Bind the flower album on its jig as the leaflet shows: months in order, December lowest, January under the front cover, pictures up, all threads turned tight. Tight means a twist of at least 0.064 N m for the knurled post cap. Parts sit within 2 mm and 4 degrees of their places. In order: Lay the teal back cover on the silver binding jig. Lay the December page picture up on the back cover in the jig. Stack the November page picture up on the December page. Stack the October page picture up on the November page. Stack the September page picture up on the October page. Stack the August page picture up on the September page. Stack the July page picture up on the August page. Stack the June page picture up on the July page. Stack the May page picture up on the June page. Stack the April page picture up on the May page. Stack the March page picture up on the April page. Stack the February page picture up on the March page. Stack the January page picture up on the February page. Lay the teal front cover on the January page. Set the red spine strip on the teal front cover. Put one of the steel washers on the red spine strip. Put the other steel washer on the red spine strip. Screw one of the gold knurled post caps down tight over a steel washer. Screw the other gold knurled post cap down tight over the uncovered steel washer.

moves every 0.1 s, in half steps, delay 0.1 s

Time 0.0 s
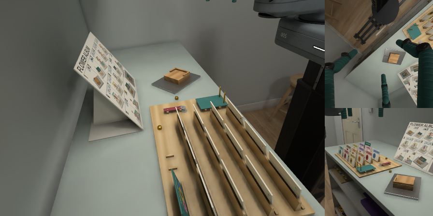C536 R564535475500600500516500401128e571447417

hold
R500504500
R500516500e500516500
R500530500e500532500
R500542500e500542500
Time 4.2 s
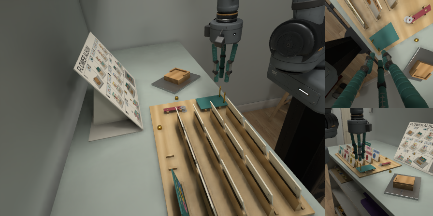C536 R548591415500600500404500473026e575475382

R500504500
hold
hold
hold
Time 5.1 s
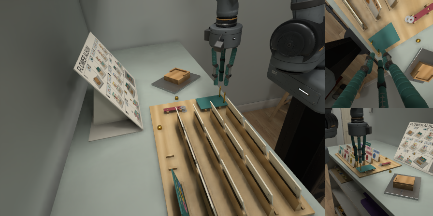C536 R548595415500600500404500473026e573476384

R498546500500500500495
R500544500
R500536500
R500520500
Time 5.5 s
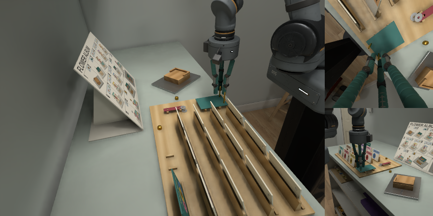C536 R547605415501600500404500474020e566479392

hold
hold
R500498500500500500480
hold
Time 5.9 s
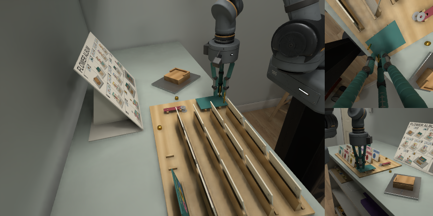C536 R547607415500600500404500474020e565480394

R500500500
hold
hold
hold
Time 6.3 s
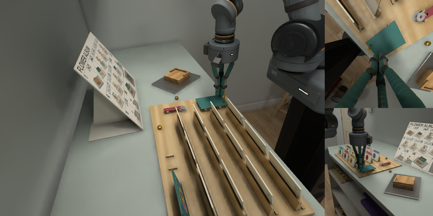C536 R548607415500600500404500474004e565480394

hold
hold
hold
hold
R500478500
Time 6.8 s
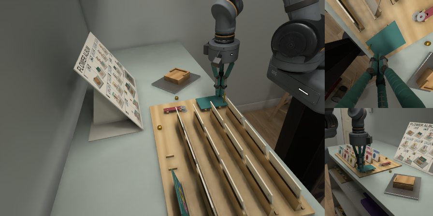C536 R548607415500600500404500474004e565480394

R498454502e533484459
R493430511500496500500e548486451
R485418524500492500500
R467436557500482500500
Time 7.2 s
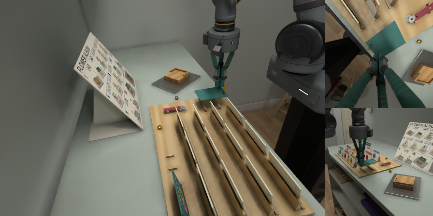C536 R546595417499600500404499472004e571477386

R445468588500474498500
R434490606500470498500
R434498608500468500500
R436500606500466502500
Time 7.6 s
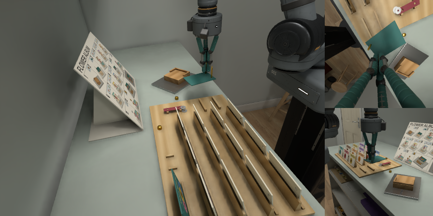C536 R535588435501600500411501454004e566479394

R434500608501466504500
R434500608501466504500
R436500608503468504500
R438500605503468504500
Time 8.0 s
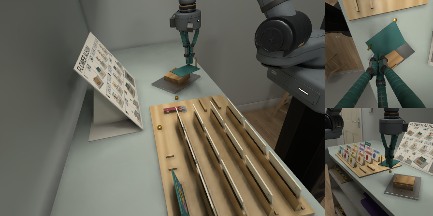C536 R521588458501600499426500433004e553485414

R440504597502470502500
R457520570500478502500
R475534540501488504500
R490534515503494504500
